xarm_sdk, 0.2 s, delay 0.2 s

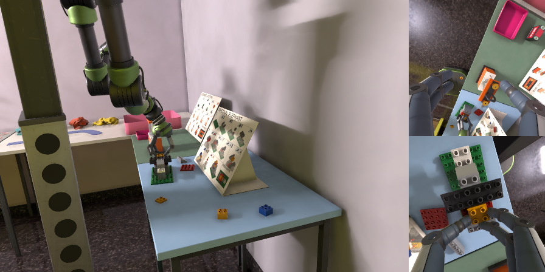R 319 145 88, -11 4 -99, -85 52 12, 16, tips 0 -16 143, 12 25 146, -12 9 144. L 324 613 363, 0 0 -100, 100 8 0, 84, tips 0 51 146, 12 -50 147, -12 -50 147. Base. Camera -111 -1032 492, 47 84 -26, 86 -50 -6
right.set_servo_cartesian([319.2, 144.9, 88.2, 173.2, -1.3, -121.2])
right.set_gripper_position(109)
right.move_thumb(0.0, -16.3, 143.3)
right.move_index(11.5, 24.5, 146.3)
right.move_middle(-11.5, 9.4, 143.8)
left.set_servo_cartesian([324.5, 613.3, 363.2, 179.9, -0.1, 94.4])
left.set_gripper_position(565)
left.move_thumb(0.0, 50.8, 145.6)
left.move_index(11.5, -50.1, 146.8)
left.move_middle(-11.5, -50.0, 146.8)
base.move(0.0, 0.0, 0.0)

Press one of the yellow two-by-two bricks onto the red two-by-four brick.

right.set_servo_cartesian([318.7, 144.5, 80.4, 172.7, -1.2, -121.2])
right.set_gripper_position(8)
right.move_thumb(0.0, 0.3, 136.6)
right.move_index(11.5, -6.4, 131.4)
right.move_middle(-11.5, 10.9, 144.3)
left.set_servo_cartesian([324.3, 613.1, 363.3, 179.9, 0.0, 94.4])
left.set_gripper_position(569)
left.move_thumb(0.0, 50.8, 145.3)
left.move_index(11.5, -49.8, 146.7)
left.move_middle(-11.5, -49.8, 146.7)
